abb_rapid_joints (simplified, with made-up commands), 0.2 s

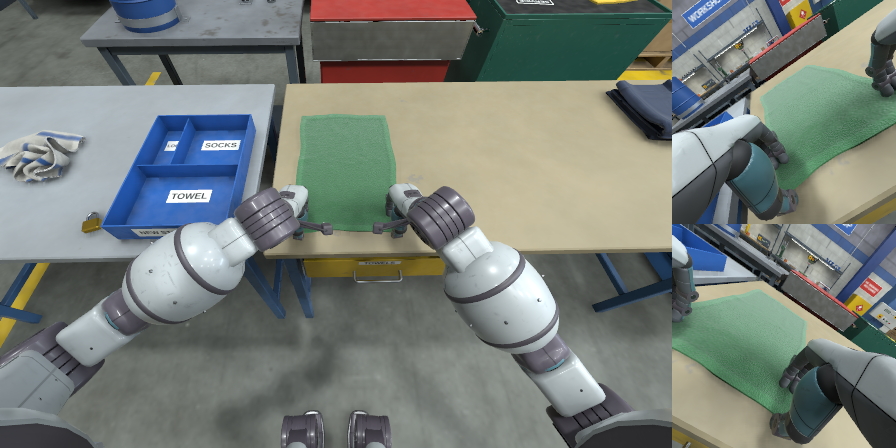R joints 27 30 -26 132 7 -86 38, 558 -151 842, 6 0 -100, 100 1 6, 43, tips 22 26 153, 30 90 155, 6 90 154. L joints 41 37 -47 131 8 -90 57, 553 93 842, 5 0 -100, -100 -1 -5, 44, tips 22 -26 153, 30 -90 155, 6 -90 154. Torso joints 488. Base. Head 0 58. Camera 179 0 1439, 53 0 -85, 0 -100 0
T_ROB_R: MoveAbsJ [26.7,30.3,-25.6,131.5,7.0,-86.4,37.7], v10, fine, tool0;
T_ROB_R: g_MoveTo 43.4;
T_ROB_R: Set_thumb [21.7,26.2,153.0];
T_ROB_R: Set_index [29.9,89.7,154.5];
T_ROB_R: Set_middle [6.0,90.3,154.3];
T_ROB_L: MoveAbsJ [41.5,37.4,-47.0,130.9,7.7,-89.8,57.2], v10, fine, tool0;
T_ROB_L: g_MoveTo 43.7;
T_ROB_L: Set_thumb [21.7,-26.0,152.9];
T_ROB_L: Set_index [29.8,-89.8,154.5];
T_ROB_L: Set_middle [5.9,-90.2,154.3];
Set_torso [488.4];
Set_base [0.0,0.0,0.0];
Set_head [0.1,58.1];

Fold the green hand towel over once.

T_ROB_R: MoveAbsJ [26.4,30.3,-25.6,131.0,6.8,-85.6,37.7], v20, fine, tool0;
T_ROB_R: g_MoveTo 43.7;
T_ROB_R: Set_thumb [21.8,25.8,153.1];
T_ROB_R: Set_index [30.0,89.7,154.5];
T_ROB_R: Set_middle [5.9,90.6,154.3];
T_ROB_L: MoveAbsJ [41.4,37.3,-47.0,130.5,7.5,-89.3,57.2], v20, fine, tool0;
T_ROB_L: g_MoveTo 43.8;
T_ROB_L: Set_thumb [21.8,-25.9,152.9];
T_ROB_L: Set_index [29.8,-89.7,154.5];
T_ROB_L: Set_middle [5.9,-90.0,154.1];
Set_base [0.0,-0.1,0.0];
Set_head [0.2,58.1];
